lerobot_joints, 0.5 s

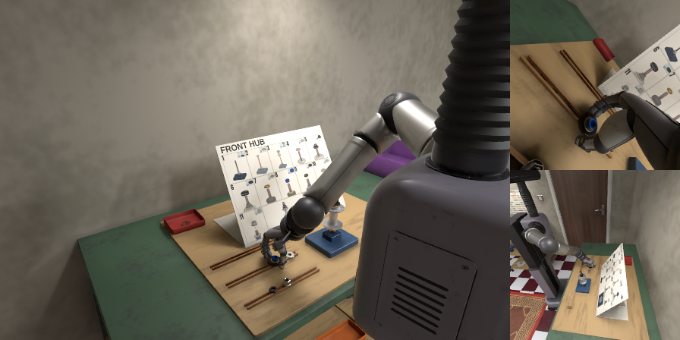R joints 109 50 32 123 -153 -53 114, 446 -173 26, 0 0 -100, 99 -15 0, 44, tips 12 11 104, 20 67 105, 6 67 105, -8 34 55. Torso joints 843. Base. Camera -14 341 549, 67 -65 -37, -70 -72 -1
{"j1.pos": 109.0, "j2.pos": 49.7, "j3.pos": 32.0, "j4.pos": 123.0, "j5.pos": -153.3, "j6.pos": -52.6, "j7.pos": 113.5, "grip.pos": 54, "thumb_x.pos": 12.4, "thumb_y.pos": 11.1, "thumb_z.pos": 104.4, "index_x.pos": 19.7, "index_y.pos": 67.2, "index_z.pos": 105.5, "middle_x.pos": 5.7, "middle_y.pos": 67.3, "middle_z.pos": 104.9, "ring_x.pos": -8.5, "ring_y.pos": 33.8, "ring_z.pos": 55.1, "t1.pos": 843.4, "forward.pos": 0.0, "left.pos": 0.0, "turn_left.pos": 0.0}

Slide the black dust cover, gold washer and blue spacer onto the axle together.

{"j1.pos": 109.0, "j2.pos": 49.8, "j3.pos": 32.0, "j4.pos": 123.1, "j5.pos": -153.3, "j6.pos": -52.6, "j7.pos": 113.5, "grip.pos": 36, "thumb_x.pos": 12.4, "thumb_y.pos": 19.0, "thumb_z.pos": 104.4, "index_x.pos": 19.7, "index_y.pos": 58.2, "index_z.pos": 105.5, "middle_x.pos": 5.6, "middle_y.pos": 59.7, "middle_z.pos": 104.9, "ring_x.pos": -8.5, "ring_y.pos": 33.8, "ring_z.pos": 54.6, "t1.pos": 843.5, "forward.pos": -0.1, "left.pos": 0.1, "turn_left.pos": 0.0}
